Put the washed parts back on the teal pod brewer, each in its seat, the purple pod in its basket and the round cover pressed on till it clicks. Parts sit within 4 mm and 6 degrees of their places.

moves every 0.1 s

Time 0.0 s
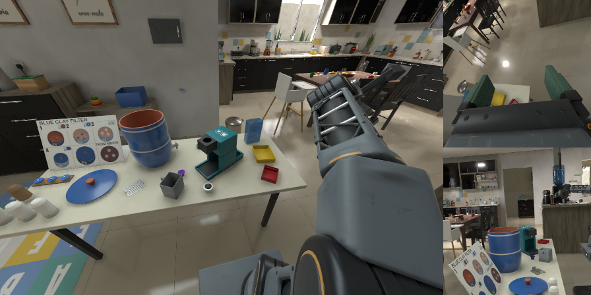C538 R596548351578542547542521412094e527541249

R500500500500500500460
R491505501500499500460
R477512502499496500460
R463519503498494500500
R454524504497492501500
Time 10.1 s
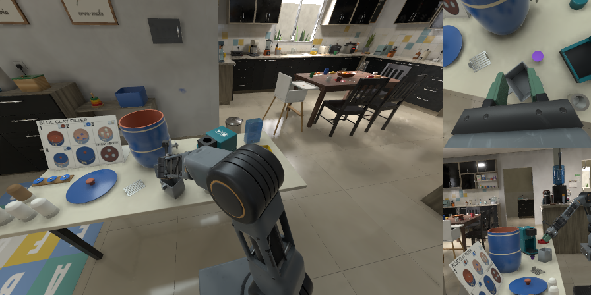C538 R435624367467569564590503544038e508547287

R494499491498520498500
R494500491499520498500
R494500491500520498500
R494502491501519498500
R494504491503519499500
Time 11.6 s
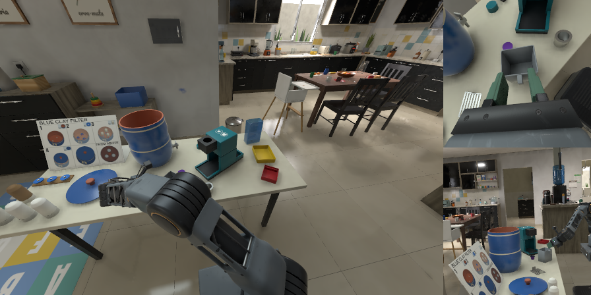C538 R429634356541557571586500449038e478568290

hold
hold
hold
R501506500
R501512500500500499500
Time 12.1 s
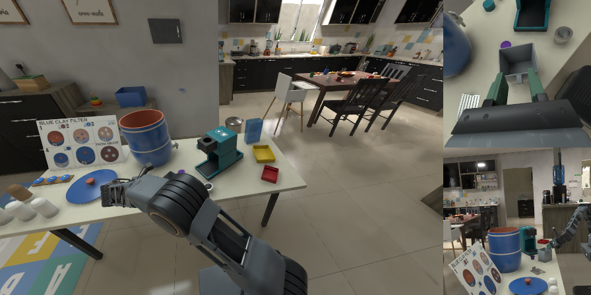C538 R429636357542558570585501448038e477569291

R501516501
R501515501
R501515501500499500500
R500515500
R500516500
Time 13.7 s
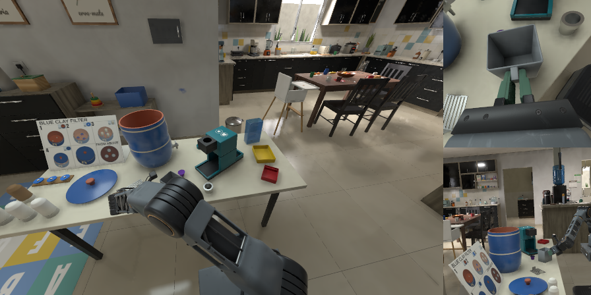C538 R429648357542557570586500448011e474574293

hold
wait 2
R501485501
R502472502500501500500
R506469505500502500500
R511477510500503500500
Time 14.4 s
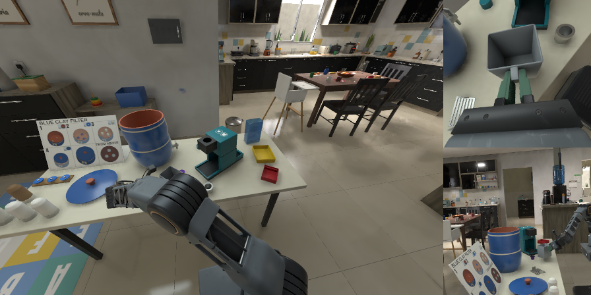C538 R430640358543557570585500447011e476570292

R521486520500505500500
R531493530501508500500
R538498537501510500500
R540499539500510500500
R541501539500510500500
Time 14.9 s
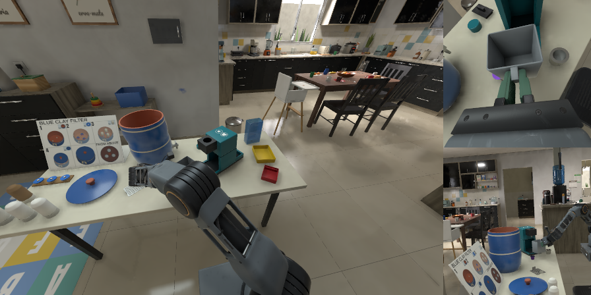C538 R448636375553558562576500435011e483568300

R540502538500509500500
R536505535501507500500
R531506529501505500500
R525509523500503499500
R520509518500502499500
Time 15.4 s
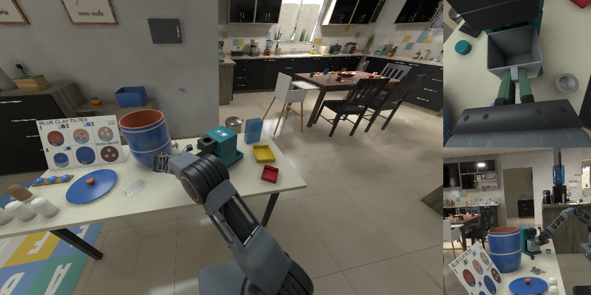C538 R463639390559557556569500427011e488571310

R511506511
hold
R500499500
hold
R501500500
R503503502
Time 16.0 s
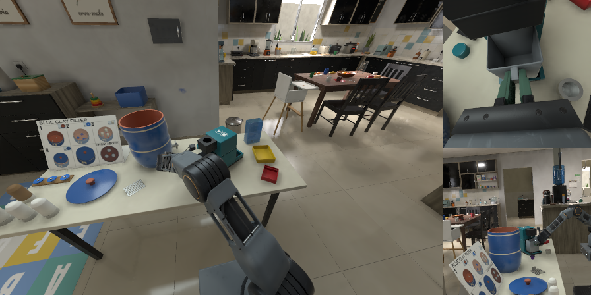C538 R466641393560557556568500427011e489572311

R506506504501499500500
R506508504
R505507503
R506505505
R508502508
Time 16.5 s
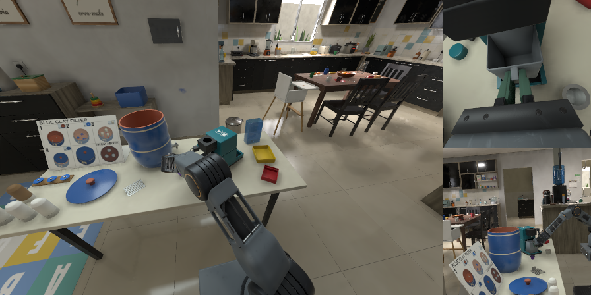C538 R469644395560557557569501427011e490573313

R510500509
R509500508
R506500505
hold
hold
hold
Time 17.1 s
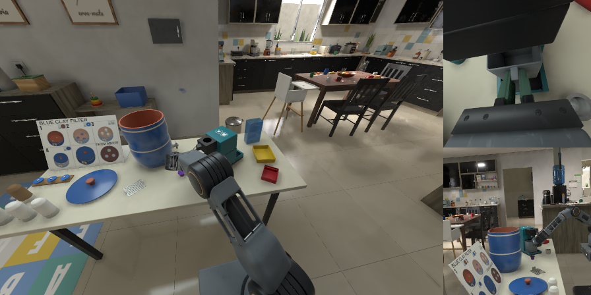C538 R472644398559557557569501427011e491573314

R500502500
R499503501500501499519
R499503501
hold
hold
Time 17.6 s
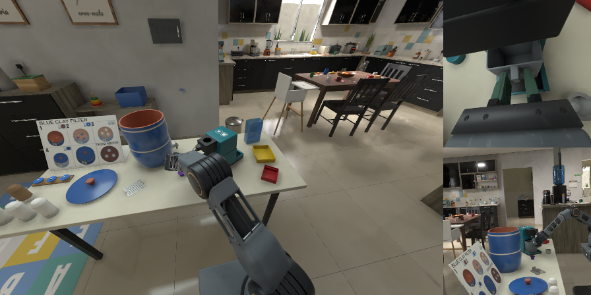C538 R472645399561556556568500427026e490574315

hold
hold
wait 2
R492498492
R485497486501500499470
R486497487505500495500
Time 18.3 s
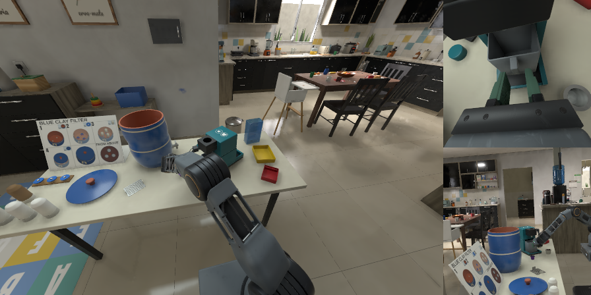C538 R469645396561556557568501427030e489574314

R494498494508500491500
R499498499511500489500
R500497500512500487500
R500497500513500485500
R500497500513500485500
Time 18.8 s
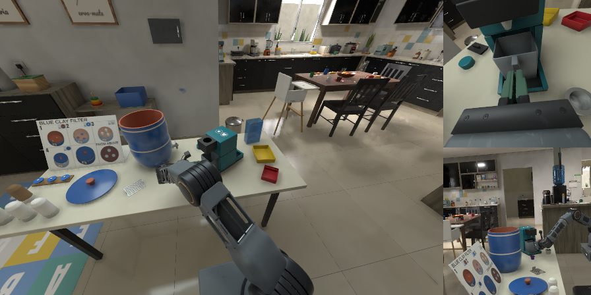C538 R468643394569531565568500427003e484580313

R501497501513500486500
R502498501512500487500
R504498504509500490500
R509499508506500494500
R518499516
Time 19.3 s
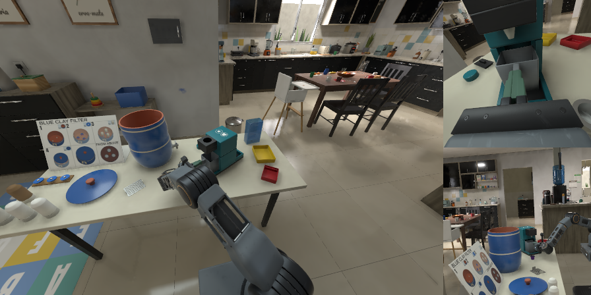C538 R470642397573504568568501427000e481587316

R524500522
R524500522
R521500519
R516500514
R511500510
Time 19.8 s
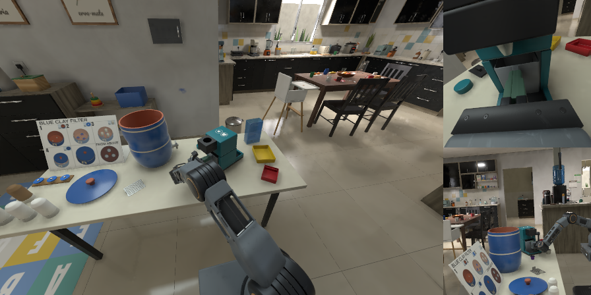C538 R481642406573504568568501427000e487587321

R505500505
hold
R501500500
hold
R499500498
R489497489500501500500
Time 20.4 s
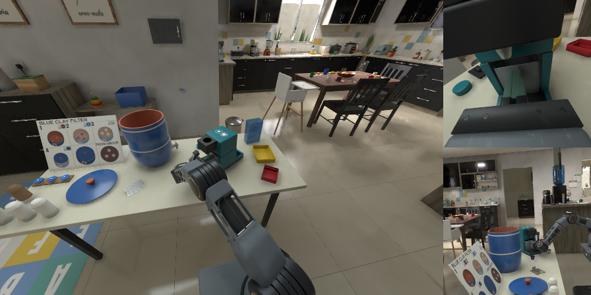C538 R482642407573504568568501427000e488587322

R479495478
R478493467499503501500
R486493460498505502532
R505494458497509503500
R523497459497512504500
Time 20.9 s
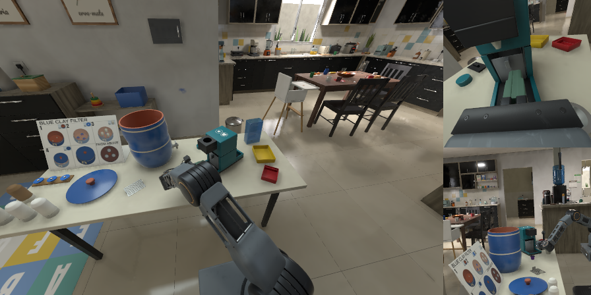C538 R475639390577507563563500423000e484581314

R539499463496514506500
R547501465496515507500
R552502467496516507500
R552502469497517507500
R553502473497518508500
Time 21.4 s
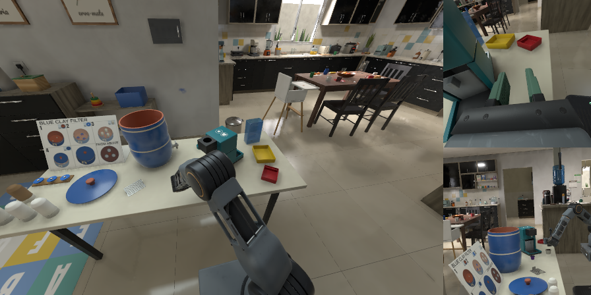C538 R496640374588518544544501410032e493567310

R555502477497518508500
R555502484497518509500
R554502491498519509500
R553502498498519509500
R551502504499518509500
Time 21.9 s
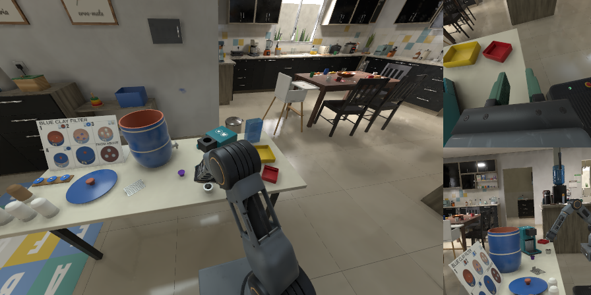C538 R526641366593535510511501401032e507560312

R549501512500518509500
R547501518500518509500
R546502523501518509500
R545503526502517508500
R545507528502516508500
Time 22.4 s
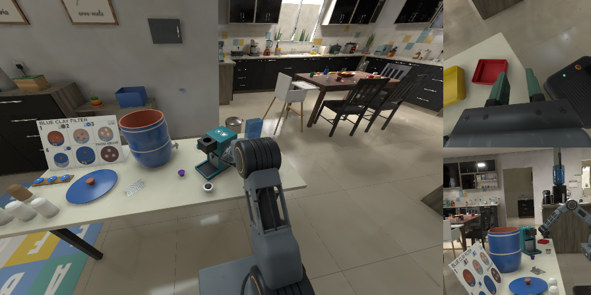C538 R550642376585550481478501402032e522563321

R543511526502515507500
R535516517502511505500
R524518509502507503500
R512513503
R504505501
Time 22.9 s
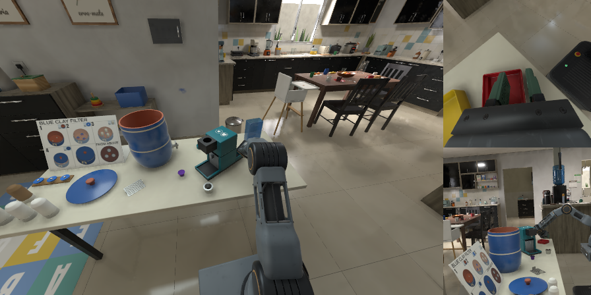C538 R566649384576557468461501408032e531572329

hold
hold
R500510499
R500519498
R500524498499500501500
